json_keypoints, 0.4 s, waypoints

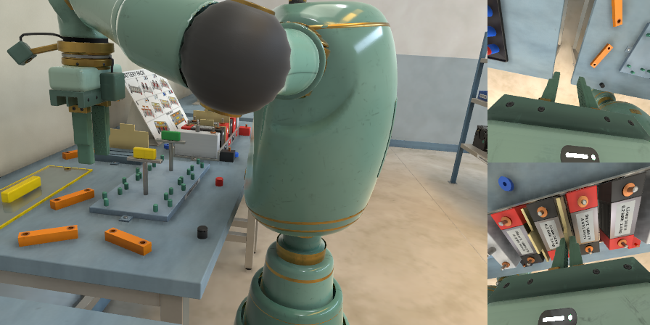R 372 -565 145, -1 0 -100, -1 -100 0, 5. L 329 385 234, 0 -1 -100, 1 -100 1, 34. Base. Camera 46 879 397, 12 -95 -30, -99 -15 5
{"right": {"points": [372.6, -565.5, 265.4, 372.0, -552.7, 145.4, 371.8, -577.9, 145.3]}, "left": {"points": [329.6, 385.9, 354.3, 329.6, 357.8, 234.6, 329.3, 411.6, 234.1]}, "base": [0.0, 0.0, 0.000]}

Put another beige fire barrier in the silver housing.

{"right": {"points": [372.3, -565.2, 238.2, 371.9, -555.0, 118.3, 371.8, -575.2, 118.2]}, "left": {"points": [329.7, 386.1, 354.2, 329.7, 358.0, 234.4, 329.4, 411.8, 233.9]}}
